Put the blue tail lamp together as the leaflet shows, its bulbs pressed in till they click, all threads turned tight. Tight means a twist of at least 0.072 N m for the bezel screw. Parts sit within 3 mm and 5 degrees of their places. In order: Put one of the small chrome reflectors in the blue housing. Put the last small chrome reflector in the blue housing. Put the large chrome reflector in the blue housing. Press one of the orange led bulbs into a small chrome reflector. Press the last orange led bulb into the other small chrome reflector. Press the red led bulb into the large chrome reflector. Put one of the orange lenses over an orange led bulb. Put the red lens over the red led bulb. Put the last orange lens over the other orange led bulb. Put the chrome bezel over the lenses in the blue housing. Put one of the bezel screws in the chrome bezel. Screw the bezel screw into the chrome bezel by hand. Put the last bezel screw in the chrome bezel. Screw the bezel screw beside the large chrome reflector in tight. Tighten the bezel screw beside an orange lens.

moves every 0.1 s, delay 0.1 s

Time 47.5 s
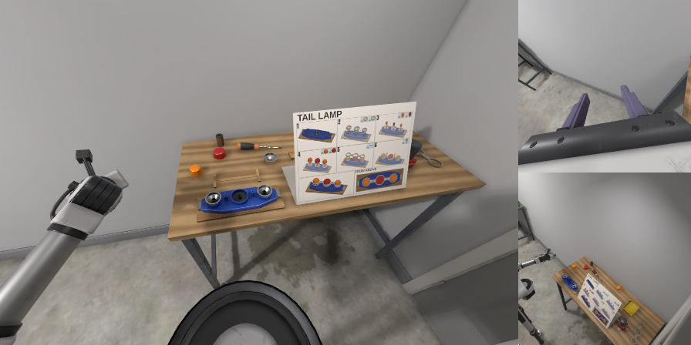C545 R382604340438553558568500573057e411586218

B501510500
B501507500
hold
hold
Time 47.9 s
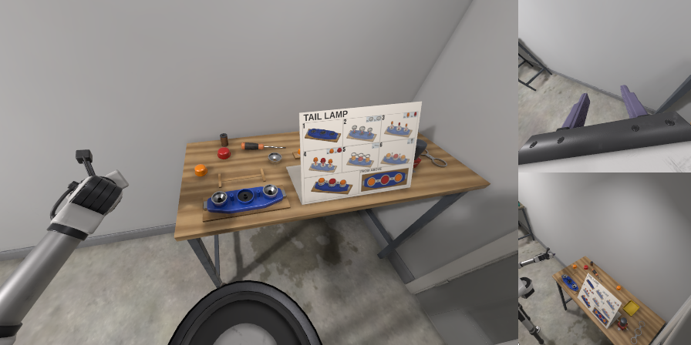C545 R382604340438553558568500573057e410586218

hold
hold
hold
R510501505
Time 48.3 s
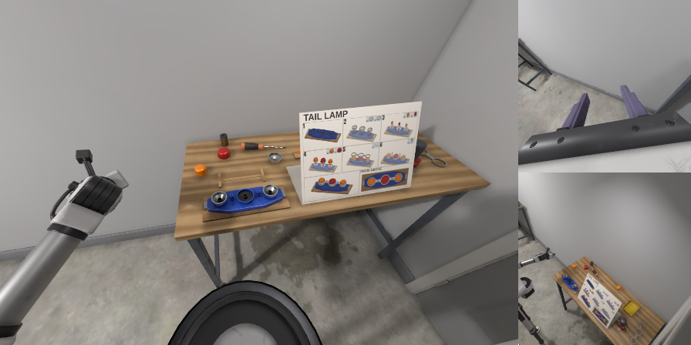C545 R382604340438553558568500573057e410586218

R523501510500500500517
R536503517500502500500
R545504521500505500500e493498524
R551504524499509500500
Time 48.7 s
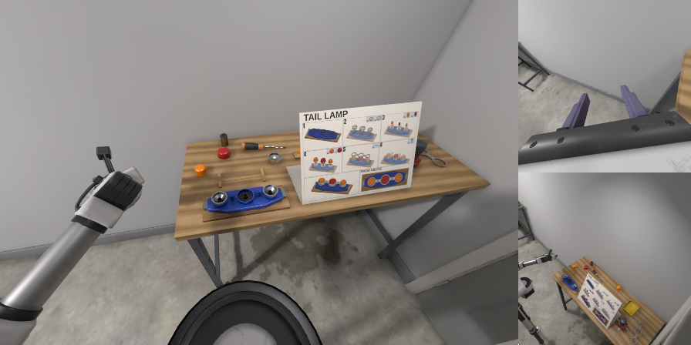C545 R393605346439553559570500572057e409587223

R553504525499512500500
R554505526499514499500
R554505526499515499500e496500528
R554504525499515500500e497497531
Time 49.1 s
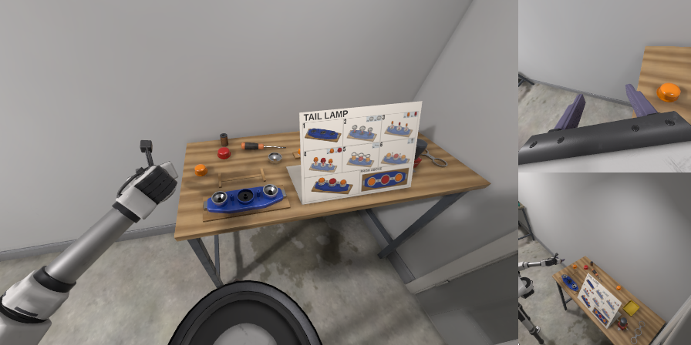C545 R416606356451554568581500558074e406587234

R554504524499515500500e498499532
R554504525499515499500e499501534
R554504525499515499500e501500537
R555504525500514500500e502499539
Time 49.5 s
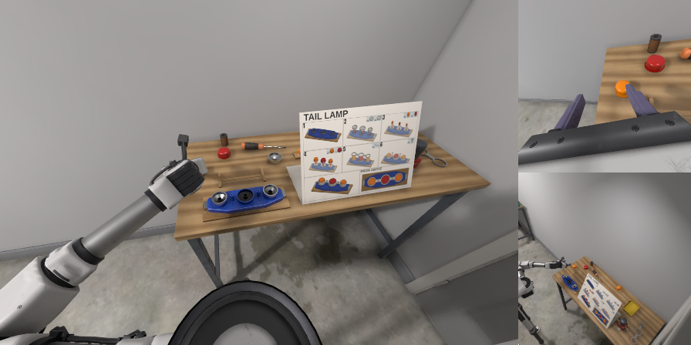C545 R439608367467555577592501539074e405586248

R554504524500514500500
R554504524499515499500
R554504524499515499500
R555504524499515500500e510500540
